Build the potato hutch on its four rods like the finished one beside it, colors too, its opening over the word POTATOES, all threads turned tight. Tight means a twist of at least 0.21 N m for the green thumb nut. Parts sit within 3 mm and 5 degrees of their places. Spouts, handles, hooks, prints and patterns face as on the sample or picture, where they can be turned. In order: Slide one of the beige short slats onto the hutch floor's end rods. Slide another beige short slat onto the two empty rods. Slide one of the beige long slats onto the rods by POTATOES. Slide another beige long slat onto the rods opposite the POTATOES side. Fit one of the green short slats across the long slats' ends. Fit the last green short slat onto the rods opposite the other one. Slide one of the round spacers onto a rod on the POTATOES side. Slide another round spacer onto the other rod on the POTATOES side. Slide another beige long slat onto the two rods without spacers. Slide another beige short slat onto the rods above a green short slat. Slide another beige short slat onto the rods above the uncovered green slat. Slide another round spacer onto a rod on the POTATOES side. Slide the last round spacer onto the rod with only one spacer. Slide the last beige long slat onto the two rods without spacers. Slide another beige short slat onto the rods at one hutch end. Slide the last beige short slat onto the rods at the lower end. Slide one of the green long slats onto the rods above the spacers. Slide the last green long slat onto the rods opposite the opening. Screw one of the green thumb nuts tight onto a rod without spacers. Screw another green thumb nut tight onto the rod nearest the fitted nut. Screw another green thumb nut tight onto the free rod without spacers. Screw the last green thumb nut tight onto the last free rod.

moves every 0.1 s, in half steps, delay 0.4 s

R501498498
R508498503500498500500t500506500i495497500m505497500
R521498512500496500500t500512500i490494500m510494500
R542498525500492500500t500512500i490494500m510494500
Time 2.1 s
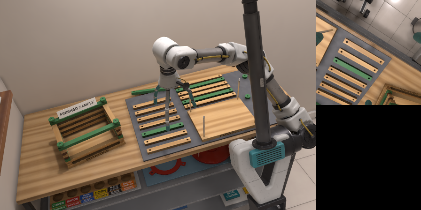C542 R493710474500600500404500471175t500404700i583548700m417548700e574672499

R562498541500486500500t500511500i491495500m509495500
R576498550500484500500t500511500i490495500m510495500e567506568
R582498555500482500500t500511500i490495500m510495500e573508570
R574498548500484500500t500511500i491495500m509495500e566508559
R561498539500486500500t500511500i491494500m509494500
R540500525t500511500i491494500m509494500
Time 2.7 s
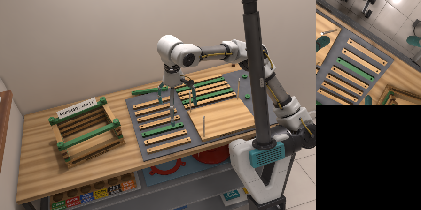C542 R498710478500600500405500467152t500418700i572541700m428541700e579672505

Rt500511500i490494500m510494500
R506498502501498498500t500511500i490495500m510494500
Rt500511500i490494500m510494500
Rt500511500i490494500m510494500
Rt500512500i490494500m510494500
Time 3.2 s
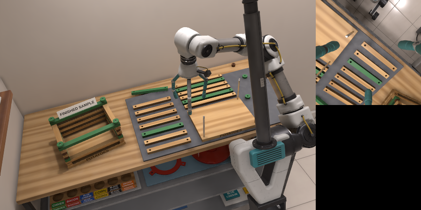C542 R513710488499600500410499457117t500436700i557532700m443532700e592674516

Rt500512500i490494500m510494500
Rt500512500i490494500m511494500
Rt500512500i489494500m511494500
R498498495t500511500i489494500m511494500
Rt500506500i495497500m505497500
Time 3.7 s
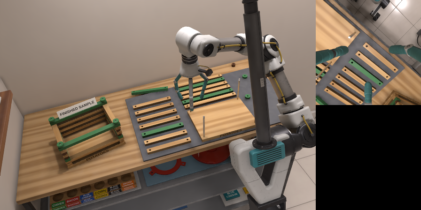C542 R514710489500600500410500456081t500454700i541524700m459523700e592674517

Rt500503500i495497500m504498500
Rt500507498i492495498m508495498
Rt500501500i498499500m502499500
Rt500499500
B500501501
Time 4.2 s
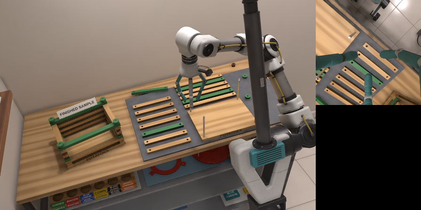C542 R513710488500600500410500456046t500472700i526515700m474515700e592674517

B502506506
B504516515
B507528526
B510539535
B512548543
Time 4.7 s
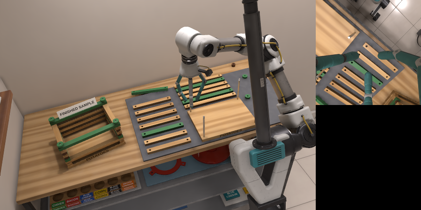C542 R513710488500600500410500456041t500473699i523513700m477513700e592674517

B513555551
B513560556
B514563559
B515565561
B515564561
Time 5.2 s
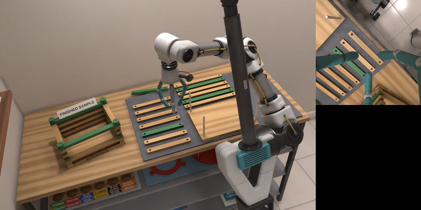C542 R490710480500600500415500447042t500473699i524514700m477513700e563674514

B514562559
B513558555
B512552549
B510544542
B508535533
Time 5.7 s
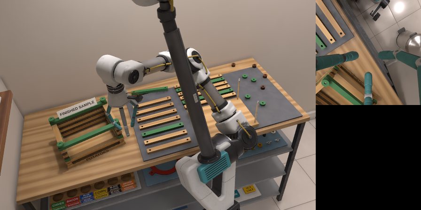C542 R442710452500600500429500430042t500473699i524514700m477513700e507674503

B506525524
B504513513
hold
hold
hold
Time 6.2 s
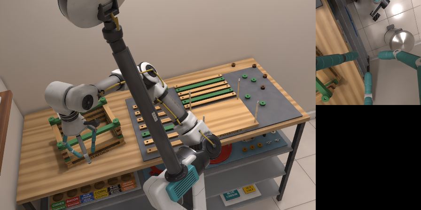C542 R410710423501600500442501419042t500473699i524514700m477513700e467674487

hold
hold
hold
hold
hold
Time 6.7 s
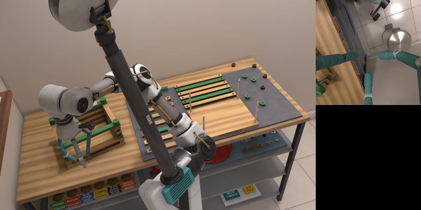C542 R408710421500600500444500417042t500473699i524514700m477513700e463674485

hold
hold
R502492494e490506503
R503482492e485506501
R505470491502500501500e482502498
R505456491e486490493
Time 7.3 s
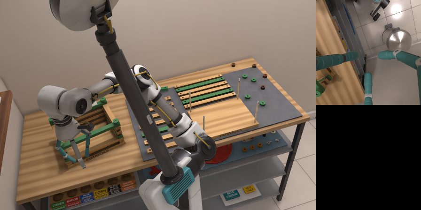C542 R408710420500600500444500417042t500473699i524514700m477513700e462674484

R505444493e496474488
R503434492502500501500e509456482
R502428494e516446480
R501430496e519442481
R501436498e521444484
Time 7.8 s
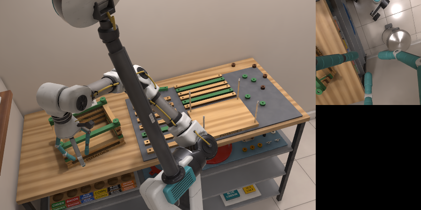C542 R408706420500600500444500417042t500473699i524514700m477513700e460673483

R498442499e520446486
R499444497e517448487
R499444497e517446487
R499442497e517446487
R499442497e517446487
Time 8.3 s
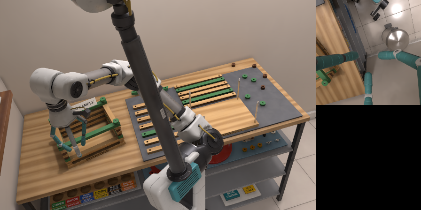C542 R409691419500600501444501417042t500473699i524514700m477513700e463662478

R499444497e515448488
R499442497e513446488
R498444499500500500500e513446488
R498442499e513446488
R498444499e510448489
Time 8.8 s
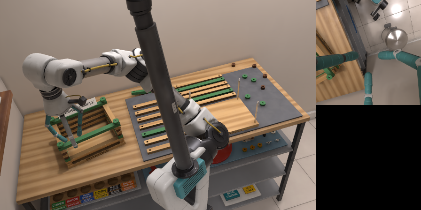C542 R409680419500600501444501417042t500473699i524514700m477513700e467650475

R496444499e510448489
R496446499500500500500e510448491
R496448499e509448493
R498452499e508450494
R498460499e507456498
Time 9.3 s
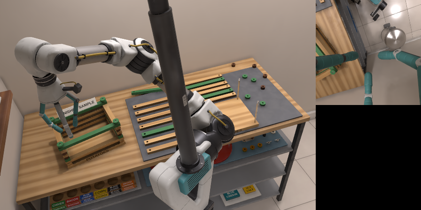C542 R408668420500600501444500417042t500473699i524514700m477513700e470638472

R498472499498500499500e504470501
hold
hold
R499498497
hold
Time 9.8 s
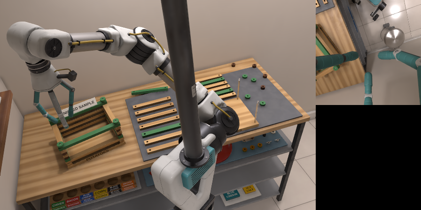C542 R408658420500600501444500417042t500473699i524514700m477513700e472627470

hold
hold
R499498496
R496500494501498503500
R492502493501494504500e500498500
R486504491502490507500e503496499
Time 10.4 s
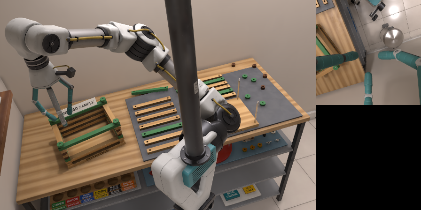C542 R408656420500600500444500417042t500473699i524514700m477513700e472625471

R480504491501486509500e504494499
R474506489502484513500e506494500
R468508489503480516500e508494503
R462510487503474520500e509492503
R456510486505470523500e511492504
R452512487508466526500e514488503
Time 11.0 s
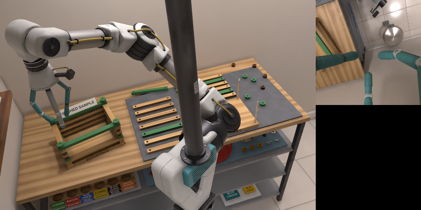C542 R405657420496600500449498414042t500473699i524514700m477513700e472625470

R445512489510462527500e514490503
R440512489513456530500e516488503
R436510488516450531500e518488504
R434508489521444535500e520486505
R434508489525440537500e519486507
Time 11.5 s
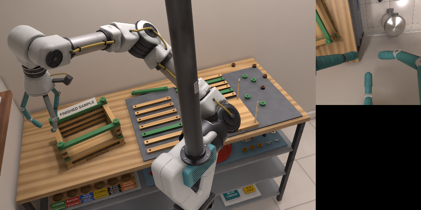C542 R395660418481598501467495406042t500473699i524514700m477513700e474623470

R433506491530436536500e523484506
R434504489533432537500e525482507
R429504485540426537500m492504501e525482502
R425506478546422538500m486506502e522482497
R426506469553420536500m480507502e524482494
